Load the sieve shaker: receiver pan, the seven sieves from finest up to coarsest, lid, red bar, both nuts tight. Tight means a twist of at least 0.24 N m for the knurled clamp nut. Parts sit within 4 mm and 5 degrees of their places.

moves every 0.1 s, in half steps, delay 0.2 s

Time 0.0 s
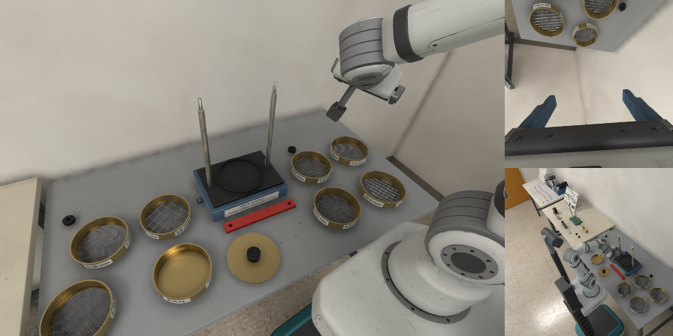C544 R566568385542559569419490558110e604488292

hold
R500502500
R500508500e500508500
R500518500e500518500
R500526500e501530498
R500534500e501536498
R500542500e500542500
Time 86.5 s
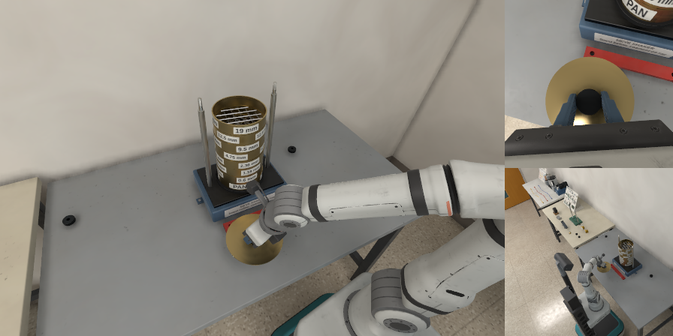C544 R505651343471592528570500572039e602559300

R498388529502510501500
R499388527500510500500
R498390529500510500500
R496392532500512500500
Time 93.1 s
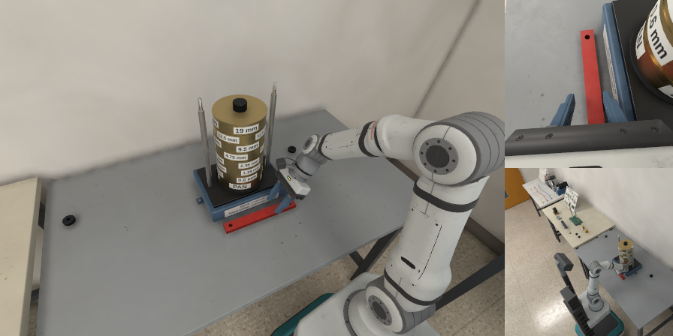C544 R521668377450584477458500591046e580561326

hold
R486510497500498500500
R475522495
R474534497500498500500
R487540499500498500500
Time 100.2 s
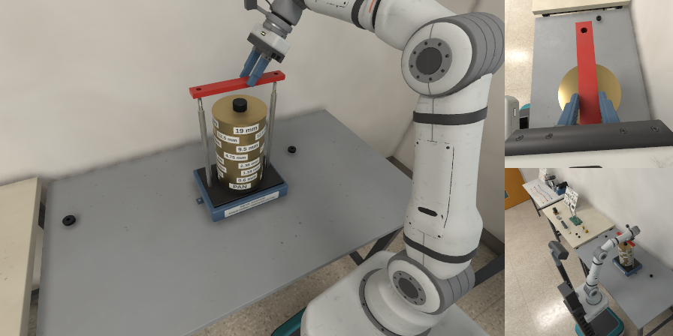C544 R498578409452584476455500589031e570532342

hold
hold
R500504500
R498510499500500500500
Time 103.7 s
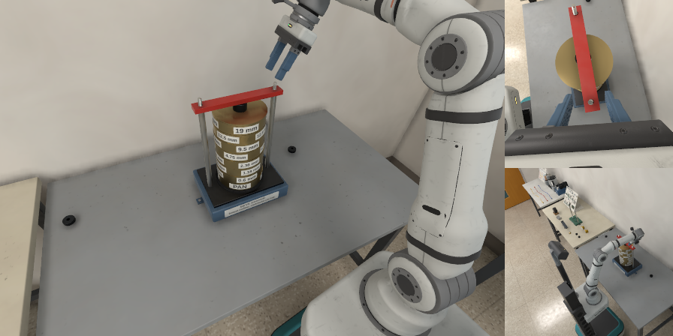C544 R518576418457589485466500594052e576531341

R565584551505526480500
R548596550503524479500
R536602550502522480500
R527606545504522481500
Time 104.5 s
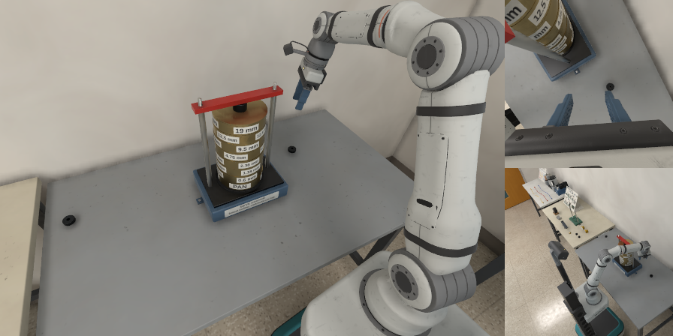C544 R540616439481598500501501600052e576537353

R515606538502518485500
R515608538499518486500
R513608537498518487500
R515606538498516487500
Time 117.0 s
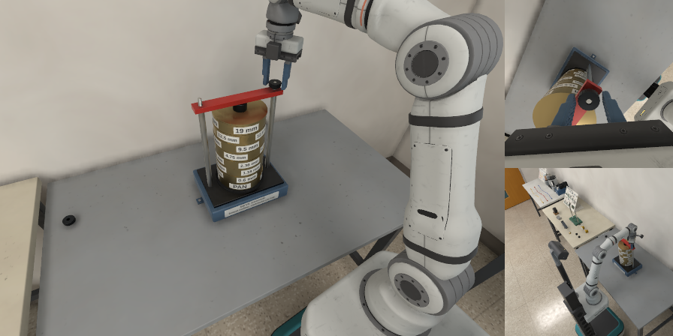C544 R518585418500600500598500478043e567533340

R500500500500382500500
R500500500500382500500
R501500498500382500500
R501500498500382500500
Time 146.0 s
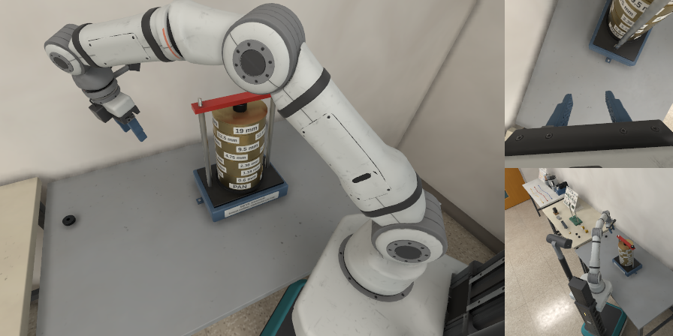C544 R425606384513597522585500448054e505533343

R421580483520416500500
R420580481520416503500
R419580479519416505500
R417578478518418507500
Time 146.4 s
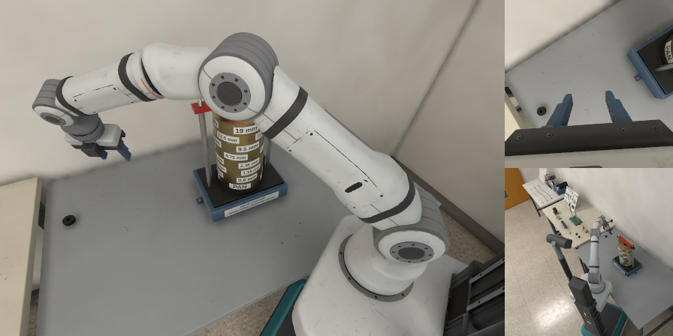C544 R409623381498592539600500506054e497541338

R416578476516420511500
R416578476514422512500
R419580474511424514500
R420580471509428515500
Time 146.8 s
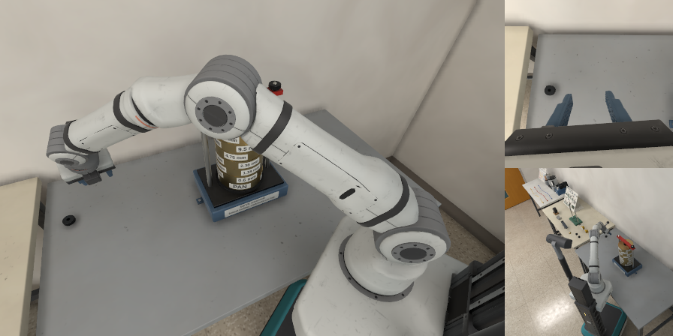C544 R391639376470586541580499561054e492548335

R426572473507436515500
R435566477505446514500
R438564482503458513500
R438566482502468509500
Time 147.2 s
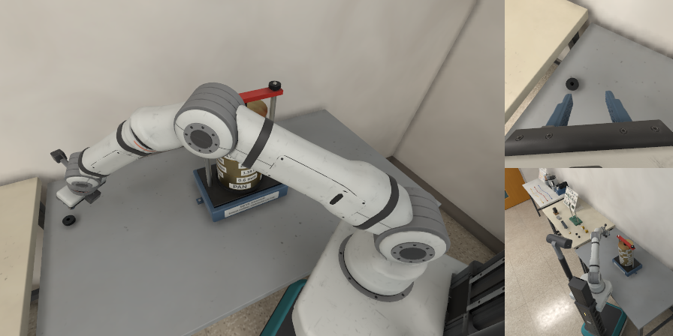C544 R375655370446580525541499591054e485559338

R445560484500480507500
R461544489
R479522496
R492506499
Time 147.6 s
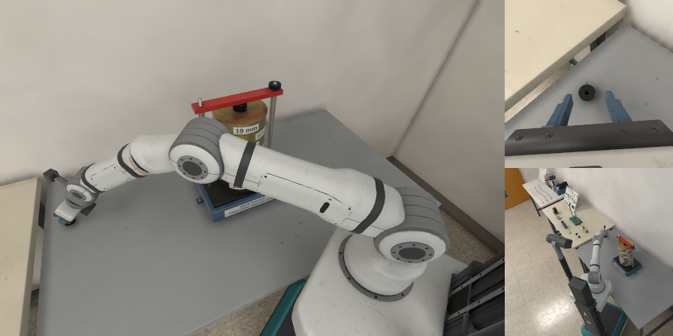C544 R363669366438577514522499598054e480577340

hold
hold
hold
hold
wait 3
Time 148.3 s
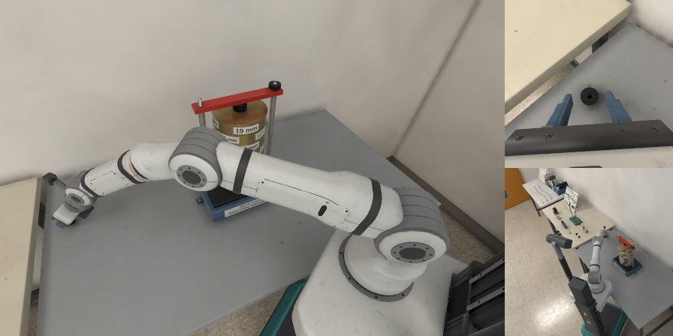C544 R362671366437576514522500598054e479583340

R491514505
R482528506
R479536506
R482526503
R491514502
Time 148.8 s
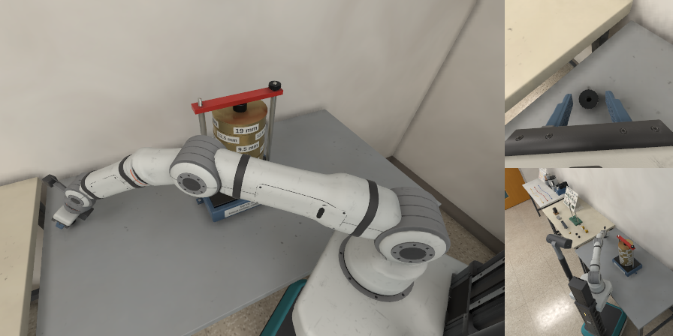C544 R359674367437577514522500598054e478588340

hold
hold
R500498500500500500461
hold
hold
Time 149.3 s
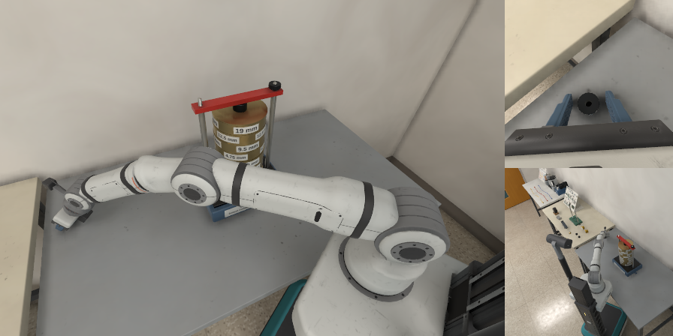C544 R357677367437576514522500598054e477595340

hold
hold
hold
R500496500
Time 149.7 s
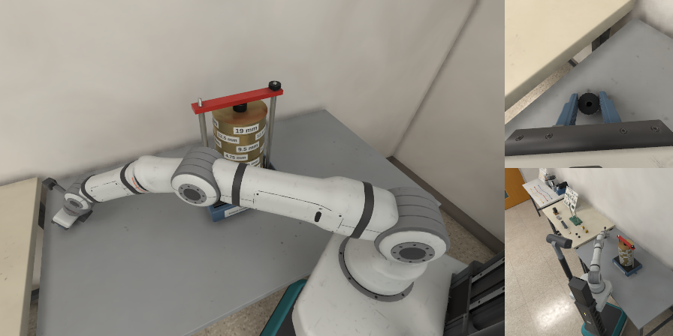C544 R357677367437577514522500598033e477595340

R500478500
R500460500
R500454500
R502466499
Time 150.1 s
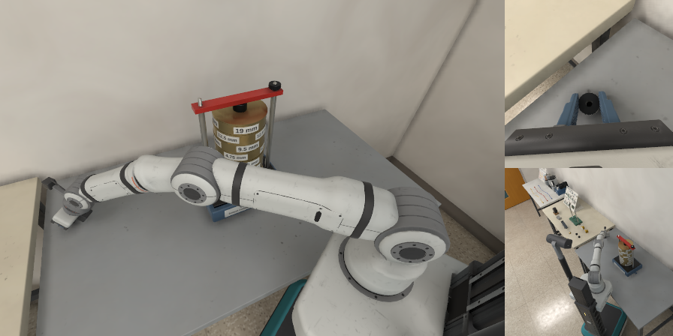C544 R357676367437577514522500598032e477594340

R499480498
R500492500
R500498500
hold
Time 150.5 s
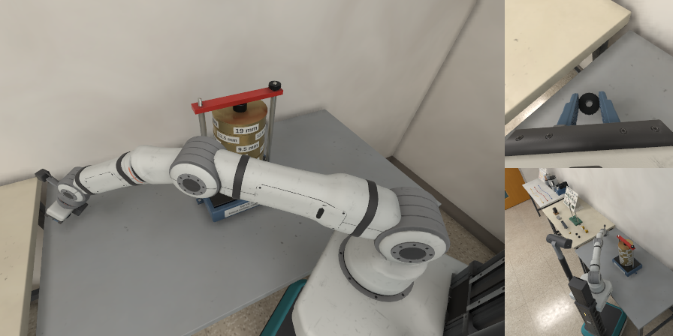C544 R357668367437577514522500598032e478588340

R503496500
R515480503
R529458508500502500500
R548436513500504500500
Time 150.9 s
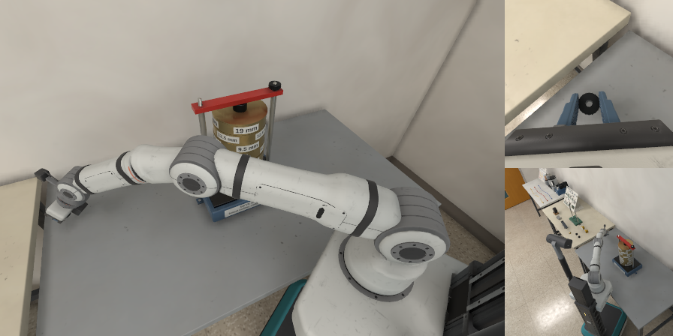C544 R358667367437577514522500598032e478585340

R565426518500506500500
R576420520499508498500
R580418522499510498500
R578418523500510497500
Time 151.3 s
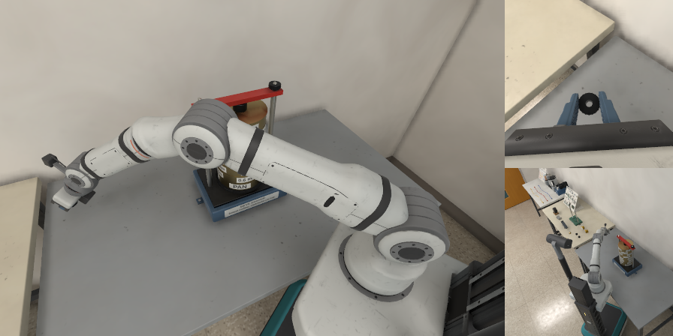C544 R368655370437576516525500597032e483569341

R578418523502510499500
R578416523500510500500
R578416523499512498500
R577416524499512498500
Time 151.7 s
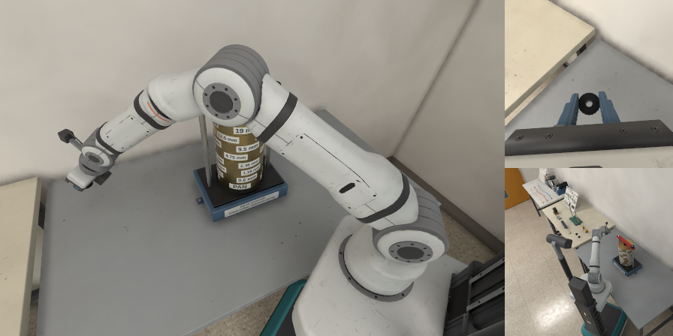C544 R385638374439576521532500595032e494546341

R578418523500510497500
R578418523502510499500
R581420523500510500500
R581422523500512500500
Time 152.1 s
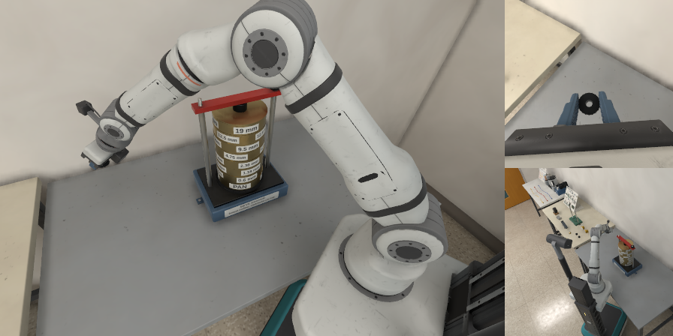C544 R403619380441576526540500592032e512525339

R582422525499512498500
R581420523499510498500
R581420523500510500500
R582422525502510499500
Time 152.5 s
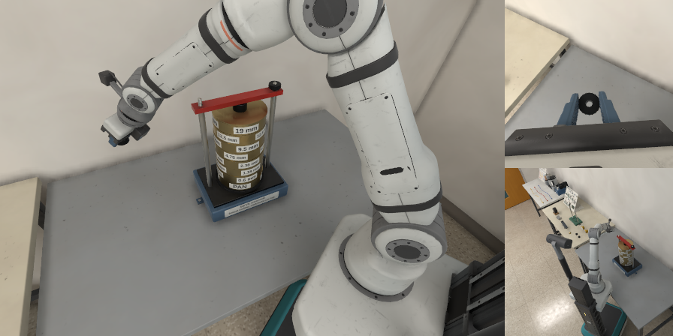C544 R418605384443576529546501589032e525516337

R584422524502512499500
R584424524499510498500
R587426524499510498500
R589432525500510500500
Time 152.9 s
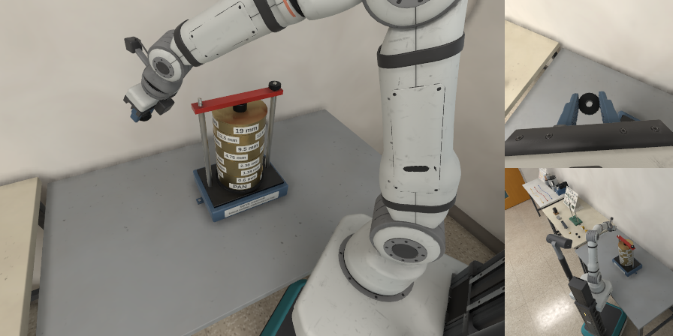C544 R438587389445576534553500585032e546506332

R594442524500510500500
R597460521
R593480519500504497500
R571500514
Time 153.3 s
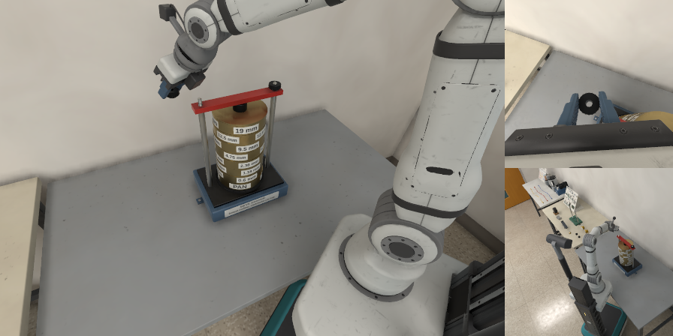C544 R455576393447576537558501582032e559502327

R543510507
R518510504500502500500
R507504502
hold
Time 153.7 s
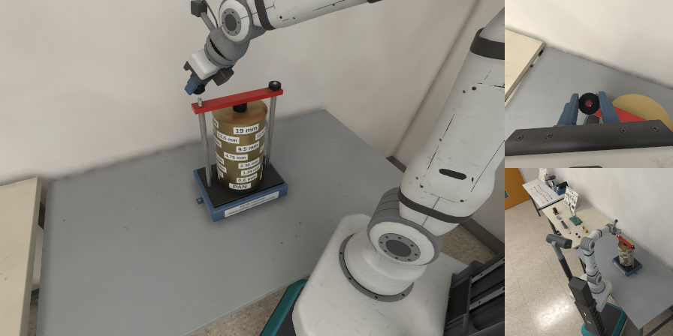C544 R468576395448577538559500581032e569501322

hold
R501508502
R501518502
R501518502
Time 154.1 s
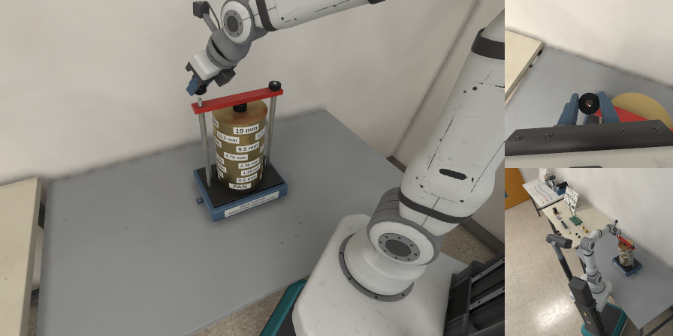C544 R468576395448577538559500581032e569501322

R501514502
R500514500
R500516500
R500520500
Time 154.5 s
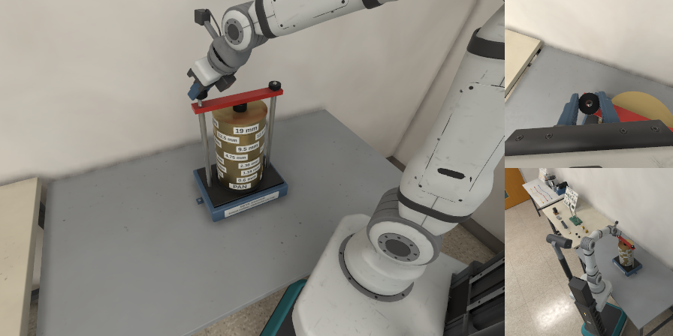C544 R468580396448577538559500581032e568501322

R500526500
hold
hold
R500516500
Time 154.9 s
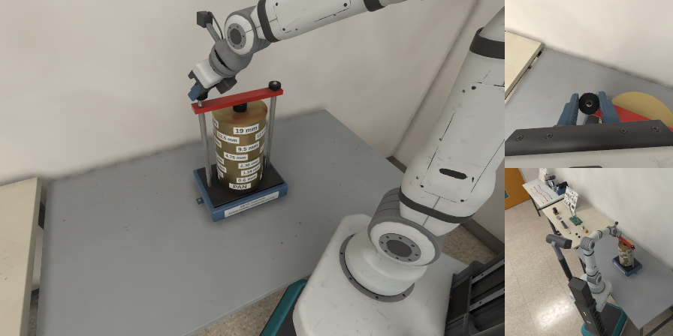C544 R468580396446575539559500581032e568501322

R500506500
R497500500
R494496502
hold
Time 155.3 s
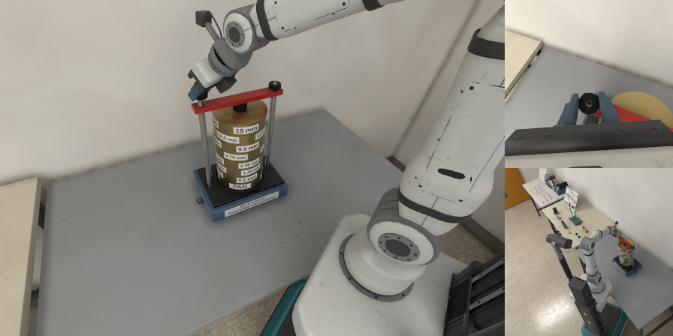C544 R468580396448576538559500581032e568501322

R495502504
R498506501
R500510500
hold
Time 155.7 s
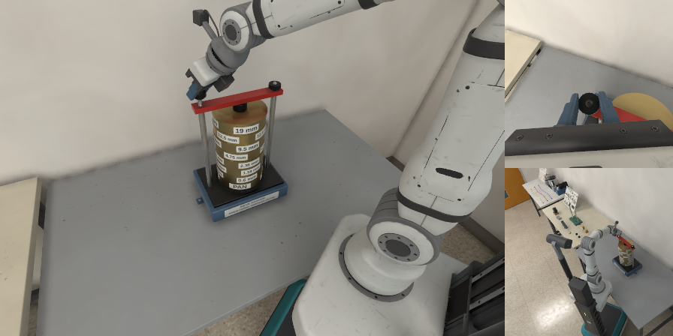C544 R467580396448577538559500581032e567501323

hold
hold
R500504500
R500510500
R500514500
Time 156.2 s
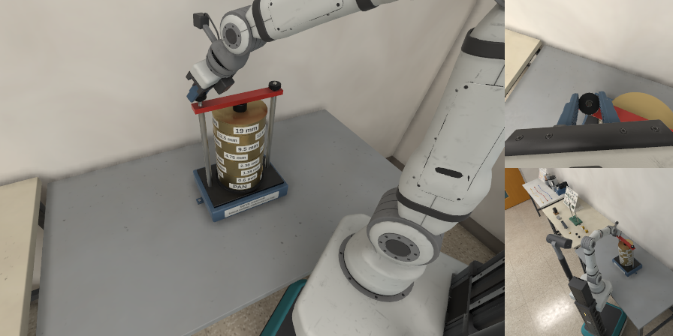C544 R467581396448577538559500581032e567501323

R500514500
hold
hold
R500502500500500500514
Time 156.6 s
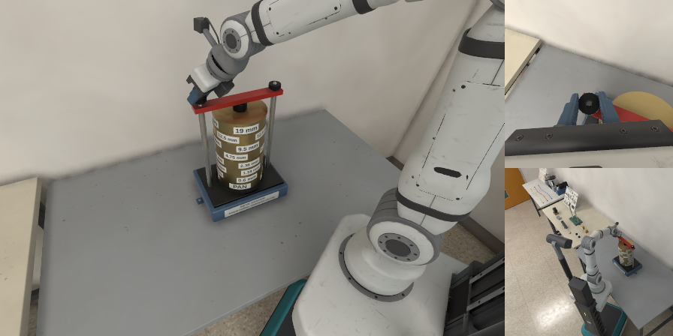C544 R467584396448576538559500581032e566501324

hold
hold
hold
R502500499499496498500
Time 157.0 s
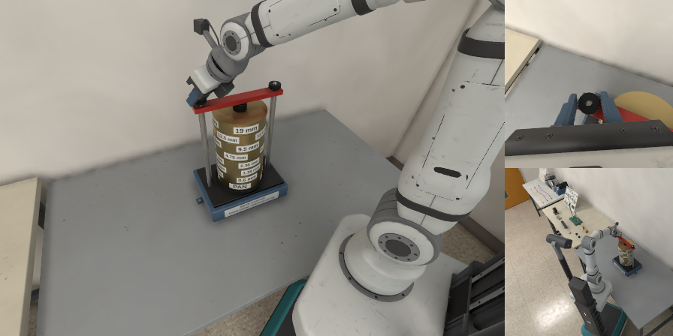C544 R467584396448577538559500581042e566501324

R503500498496482495500
R503498498494464489500
R502496496493454488500
R501496494494436482500
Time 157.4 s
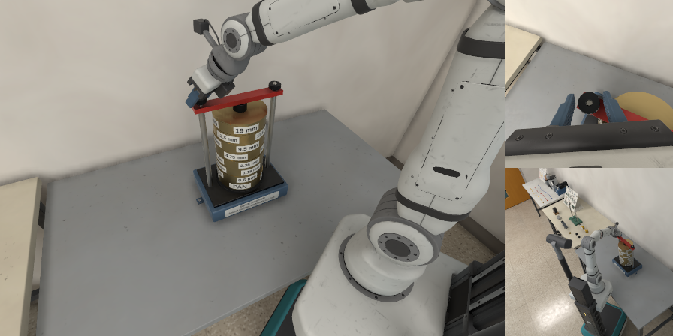C544 R468584396447578532552500585046e565501325

R501498494495420476500
R500502497498406474500
R502504496502394470500
R504504495508388471500
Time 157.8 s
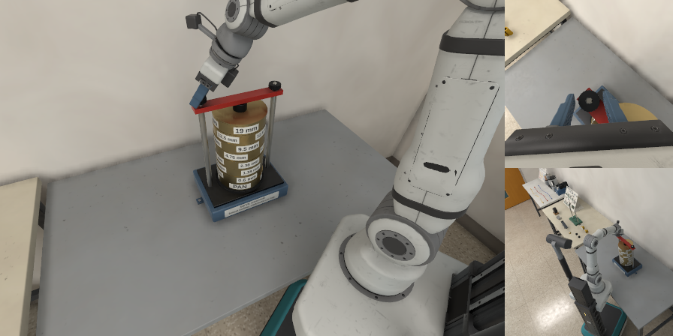C544 R468583395450587503506499600046e558503334

R505504496514388472500
R504504499517388477500
R504502499521388481500
R506502501523388487500
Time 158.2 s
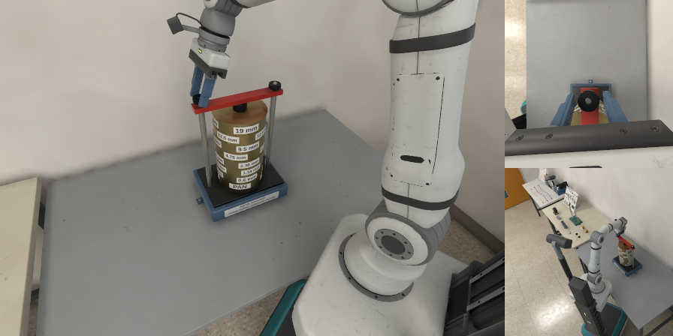C544 R469584394478595480433499574046e546508344

R503502500525388493500
R501502502524388499500
R501502502522388503500
R501500502516400505500
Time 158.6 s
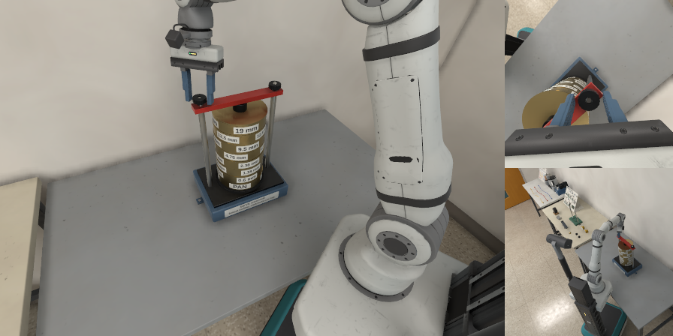C544 R469585394499599488400500502046e541510344

R501498502511418504500
R500498500505446504500
hold
hold
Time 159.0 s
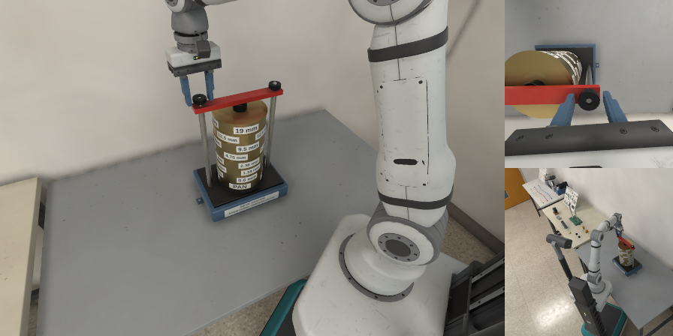C544 R469585395501600500420500440046e542509341

hold
R500498500500500500500
R500498500500500500472
hold
hold
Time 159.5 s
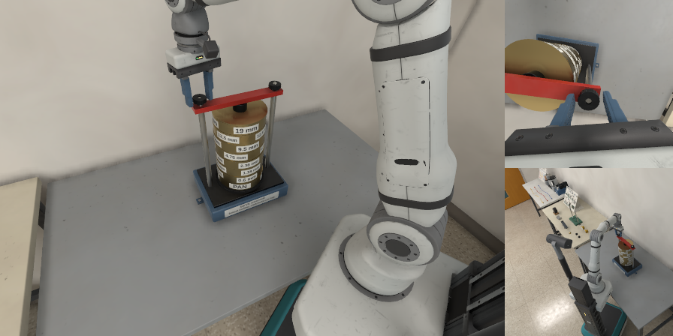C544 R469585394500600500423500436046e543509341

hold
hold
hold
R500500500500508500500
